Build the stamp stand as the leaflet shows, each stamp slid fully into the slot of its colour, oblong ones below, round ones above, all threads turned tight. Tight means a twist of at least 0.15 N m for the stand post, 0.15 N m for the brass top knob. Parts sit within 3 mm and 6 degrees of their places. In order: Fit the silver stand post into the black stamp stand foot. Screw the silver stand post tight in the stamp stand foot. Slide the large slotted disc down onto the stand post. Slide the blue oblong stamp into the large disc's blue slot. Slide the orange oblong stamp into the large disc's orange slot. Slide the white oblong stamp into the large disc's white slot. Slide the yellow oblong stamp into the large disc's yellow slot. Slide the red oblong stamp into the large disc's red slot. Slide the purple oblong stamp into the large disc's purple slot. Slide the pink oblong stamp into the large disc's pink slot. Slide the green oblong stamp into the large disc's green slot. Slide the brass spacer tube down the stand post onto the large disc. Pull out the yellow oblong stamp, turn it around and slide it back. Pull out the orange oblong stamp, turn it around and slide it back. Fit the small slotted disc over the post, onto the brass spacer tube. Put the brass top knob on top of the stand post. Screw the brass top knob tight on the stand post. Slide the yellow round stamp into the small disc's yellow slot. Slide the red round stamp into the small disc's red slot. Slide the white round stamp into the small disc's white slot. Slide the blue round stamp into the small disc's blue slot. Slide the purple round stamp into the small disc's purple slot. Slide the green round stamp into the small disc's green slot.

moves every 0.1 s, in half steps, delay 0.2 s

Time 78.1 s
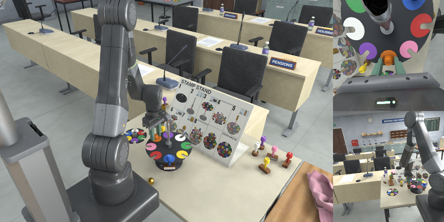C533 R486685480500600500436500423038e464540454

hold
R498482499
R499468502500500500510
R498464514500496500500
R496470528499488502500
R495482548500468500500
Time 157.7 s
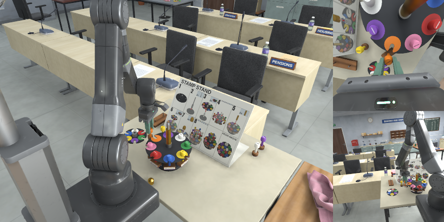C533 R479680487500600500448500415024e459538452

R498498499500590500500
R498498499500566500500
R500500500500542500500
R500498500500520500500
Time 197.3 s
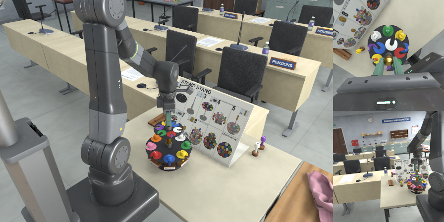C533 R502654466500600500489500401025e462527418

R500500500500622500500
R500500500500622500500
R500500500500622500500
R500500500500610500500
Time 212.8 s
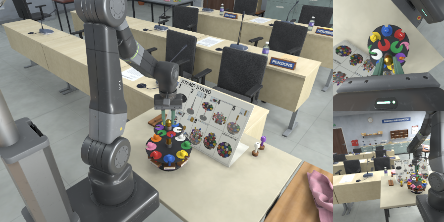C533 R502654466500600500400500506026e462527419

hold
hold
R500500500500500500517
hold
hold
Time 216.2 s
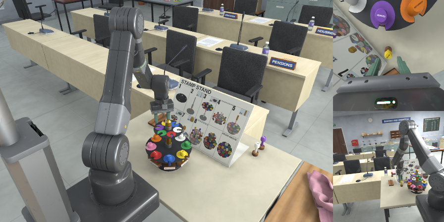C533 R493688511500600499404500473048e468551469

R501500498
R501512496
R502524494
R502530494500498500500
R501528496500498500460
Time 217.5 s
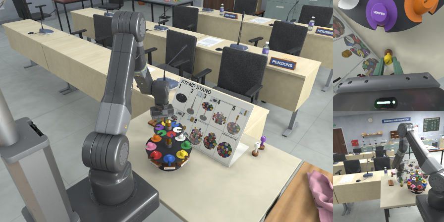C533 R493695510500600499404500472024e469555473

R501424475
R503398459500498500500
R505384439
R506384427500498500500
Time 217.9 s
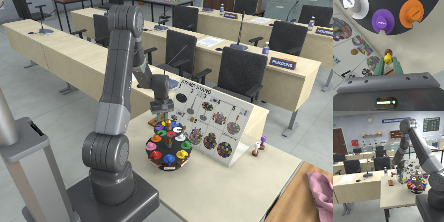C533 R494681506500600500404500471024e467545461

R505394424500498500500
R504410433
R503442451498498501500
R502472469
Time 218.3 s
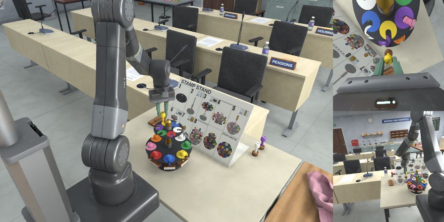C533 R495658491500600501405501470024e463532437

R501492488
hold
hold
hold
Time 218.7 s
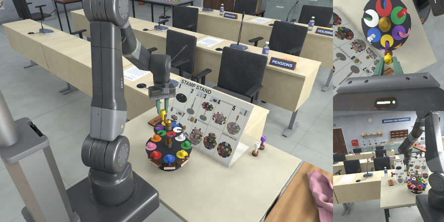C533 R495655488500600500405500469024e462530432

R504504487
R507508475
R511510468
R512510466
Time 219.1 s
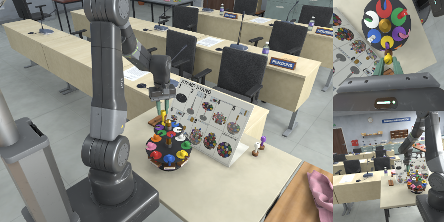C533 R496656485500600499405500469024e463530431

R510510463
R509508467
R507510477
R503512490501500498510
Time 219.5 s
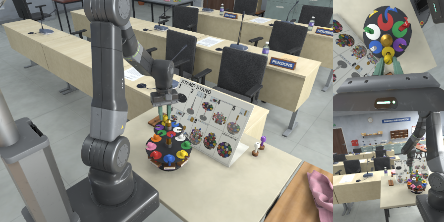C533 R498658478500600500405500469024e464529429

R501508496
hold
hold
R500500500
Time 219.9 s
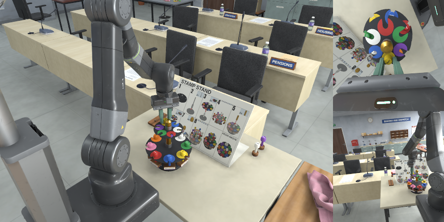C533 R498660477500600500405500469034e464529429

hold
hold
hold
R498482499
R497466503500500500514
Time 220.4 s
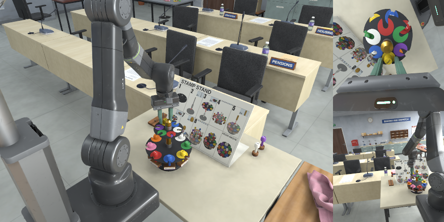C533 R498660477500600500405500469034e464530430

R493464519
R489476538498498499500
R479492573496492499500
R471506604496486499500
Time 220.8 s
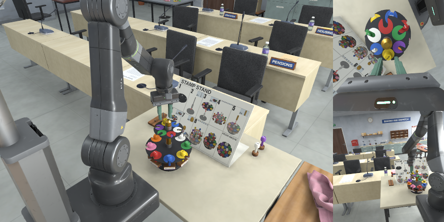C533 R497654480501600500405501469037e462529427

R466518621494480498500
R465524625492476498500
R468528628493476496500
R476530630493474496500
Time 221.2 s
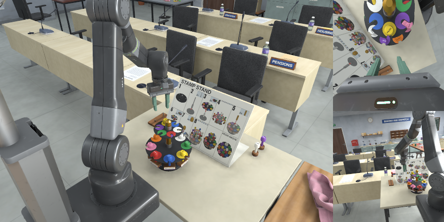C533 R491656502502600495409500458048e462536446

R488532632493474496500
R501534629493474496500
R520536626495474495500
R539540621495474495500
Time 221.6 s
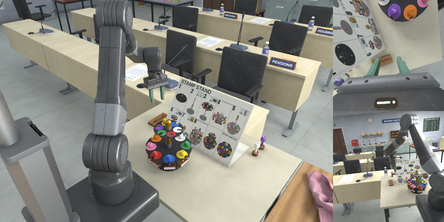C533 R487663530507599490418500442048e460550469

R560542611495476495500
R578544601496476493500
R591548588496474493500
R601552578496476493500
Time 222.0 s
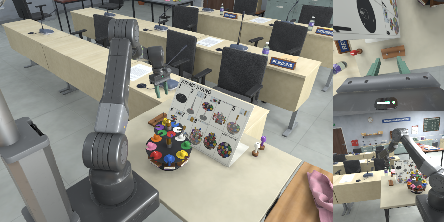C533 R496671556513598487430499428048e465572488

R602550564498480493500
R597548552499486496500
R572538533
R543530516
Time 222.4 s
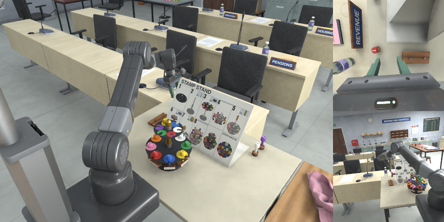C533 R516682572520597486443499418048e474598500

R520512504502498499500
hold
hold
hold
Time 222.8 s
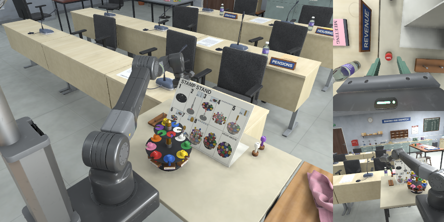C533 R525688576520597486445500417048e477605502

R501512496
R502526494
R502532494
R501526496500500500460
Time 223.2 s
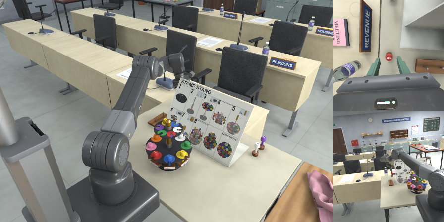C533 R525690575520597486445500417048e477607502

R499516498500500500460
R499504498500500500460
hold
R501498496500500500460
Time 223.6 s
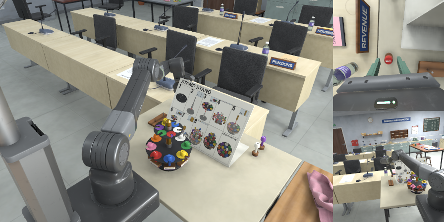C533 R525695575520597486445500417048e478609503

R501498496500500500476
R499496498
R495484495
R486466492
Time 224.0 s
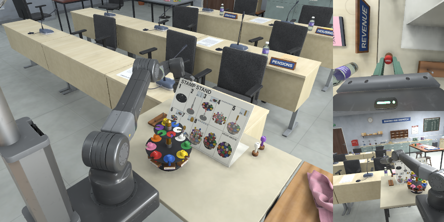C533 R525695575520597486445500417024e478609503

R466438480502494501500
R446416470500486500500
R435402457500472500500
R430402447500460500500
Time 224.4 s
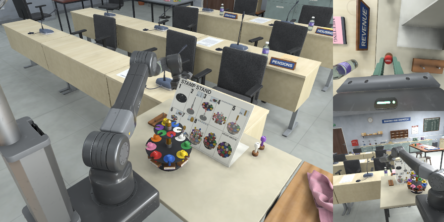C533 R518683572521597488449500414025e473594499

R434404433500452500500
R437410422500448500500
R444420410498444501500
R449426400498444501500
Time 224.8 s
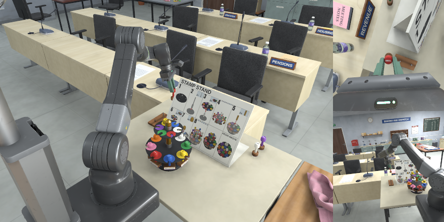C533 R504664559525597496480501402023e464565483

R458436392500444500500
R462444383500444500500
R472450378498444501500
R481454376498444501500
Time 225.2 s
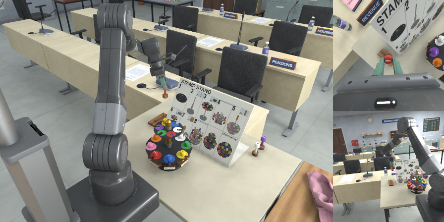C533 R494650537524597506522501402023e458543459

R492456375498444499500
R498456373500444500500
R509458372499444502500
R517462372498444499500
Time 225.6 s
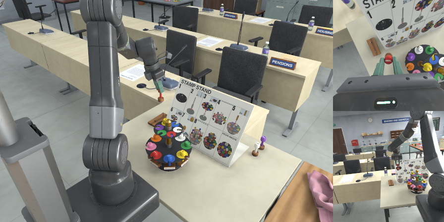C533 R492640511520597516560500420023e457529431

R527464375498444499500
R531466376498444499500
R537466377498444499500
R539468378498444499500
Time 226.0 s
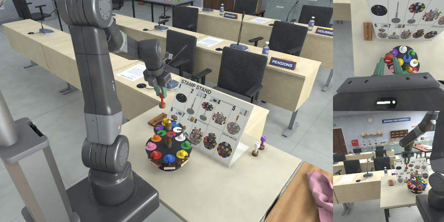C533 R496633484512597522587501452023e454525403

R539470378498444499500
R539476378498446499500
R536492386498448499500
R535516398496452499500
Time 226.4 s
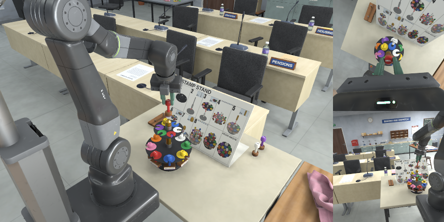C533 R504627458502597526600500491023e444526386

R526550428496460501500
R516580459498468501500
R506598493498476499500
R498602514498484499500
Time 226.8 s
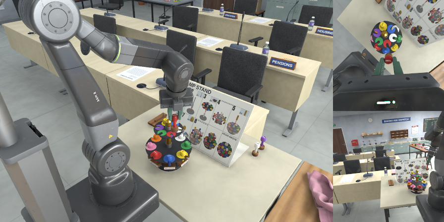C533 R509636442494597525598500521023e445525393

R495580519500490500500
R496550513
R498522506
hold
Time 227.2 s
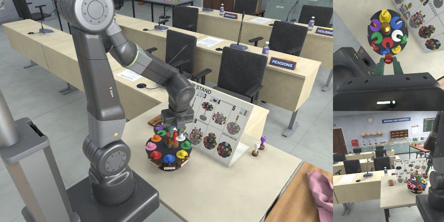C533 R508653444492597524596500530023e459525404

hold
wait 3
R499500502
hold
R499500502
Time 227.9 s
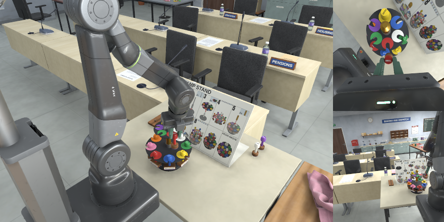C533 R508654445492597524596500529023e460525405

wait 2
R495504511
R492510523
R491512531
R490510535
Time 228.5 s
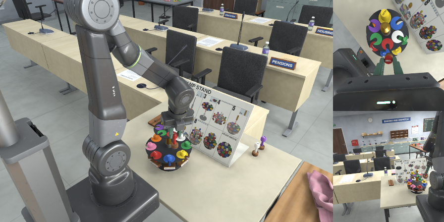C533 R508655446493597524596500529023e461525407

R488510534
R489510532
R492512521
R497512510500500500511
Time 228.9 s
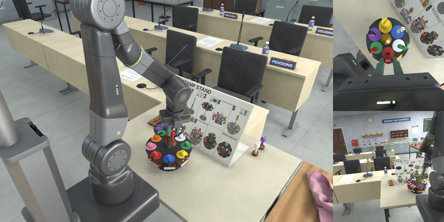C533 R506657454493597523596500529023e463526411

R499508502
hold
R498500499
hold
